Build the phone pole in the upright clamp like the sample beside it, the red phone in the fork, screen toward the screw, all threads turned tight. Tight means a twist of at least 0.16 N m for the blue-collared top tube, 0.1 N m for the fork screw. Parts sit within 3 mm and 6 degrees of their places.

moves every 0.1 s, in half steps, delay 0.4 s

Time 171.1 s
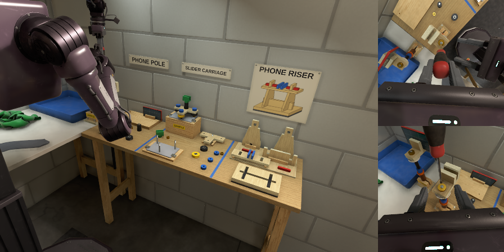C525 R393571531485557581598500518053e440584420 L391543544500600500518500402028e326465503

hold
L501510496
L502520494
L501520496
L500516497
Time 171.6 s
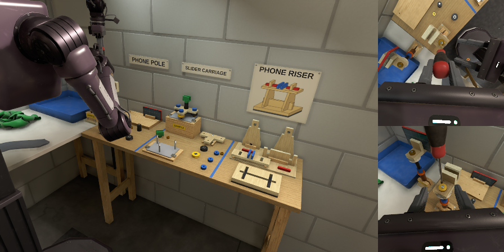C525 R393571531485557581598500518053e440584420 L391543544500600500518500402028e326465503

L500514497
L501510496500506500500
L499508494500540500500e511490491
L499508494500578500500e510486485
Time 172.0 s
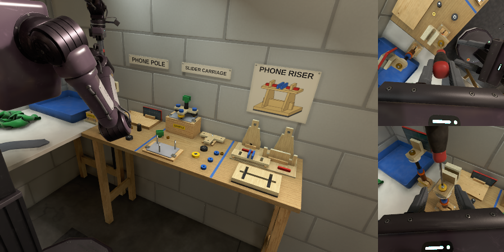C525 R393571531485557581598500518053e440584420 L391546544500600500518500402028e326467505

L498508496500594500500e507496493
L498508496500596500500e507502500
L497508498500596500500e506500499
L497508498500598500500e503502502
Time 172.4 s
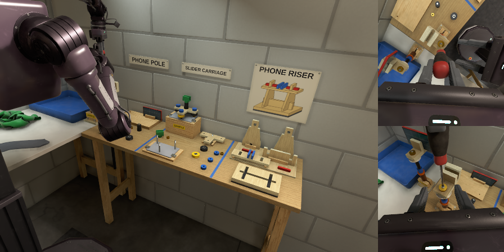C525 R392571531485557581598500518053e440584420 L391547544500600500497500400028e326465503

L498508496502598501500e503506507
L498506496502598501500e504502501
L497506498502598501500e503502500
L497506498502598501500
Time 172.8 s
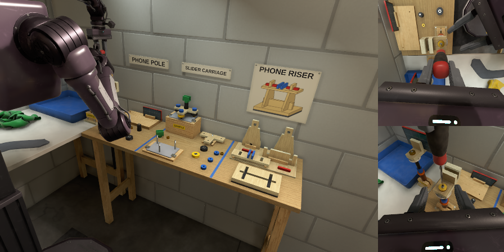C525 R393571531485557581598500518053e440584420 L391547544500600500432500427028e326465503

L496506499500598500500e502500501
L496506499500598500500e501504506
L498506499503598500500
L498506499503592500500e502504501
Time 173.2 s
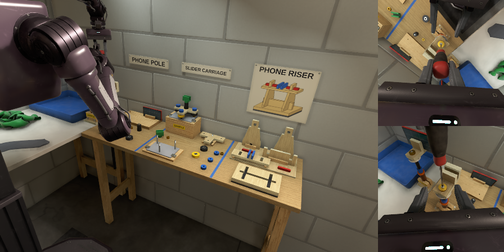C525 R393571531485557581598500518053e440584420 L391548543500600500400500492028e326465503

L498506499503558500500
hold
L498506499500506500500
hold
